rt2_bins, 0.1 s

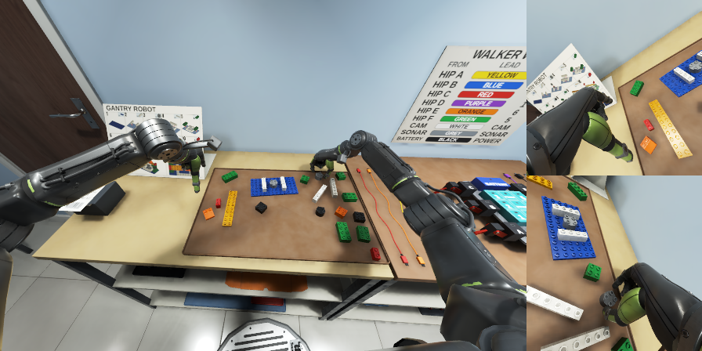R 635 -318 34, 0 1 -100, 76 65 0, 26, tips 15 19 124, 15 75 125, 7 44 74, -10 40 66, -21 39 60. L 534 140 166, 0 0 -100, -100 3 0, 71, tips 15 13 123, 15 -103 125, 6 -44 74, -10 -40 66, -21 -39 59. Base. Camera 106 -10 547, 72 -9 -69, -12 -99 0

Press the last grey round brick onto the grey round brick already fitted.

0 128 128 126 128 128 128 203 128 128 128 128 127 128 128 128 128 128 128 128 128 128 128 128 128 128 128 128 128 68 128 128 128 128 128 128 128 128 128 128 128 128 128 128 128 128 128 128
